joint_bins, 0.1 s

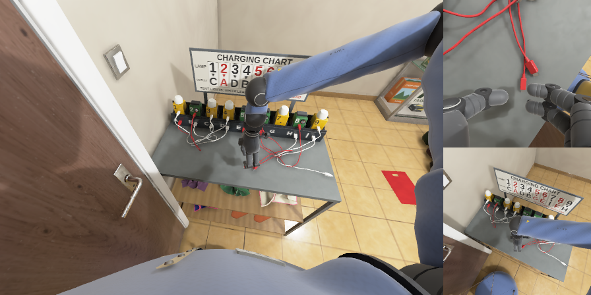R joints 102 30 -119 125 -65 -4 -14, 581 -106 56, 0 0 -100, -96 -26 0, 28, tips 0 -26 159, 15 25 160, -15 25 160. Torso joints 702. Base. Camera 132 -3 711, 62 2 -79, 3 -100 0

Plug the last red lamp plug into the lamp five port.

126 128 126 129 130 124 125 46 128 128 128 128 128 128 128 128 128 128 128 128 128
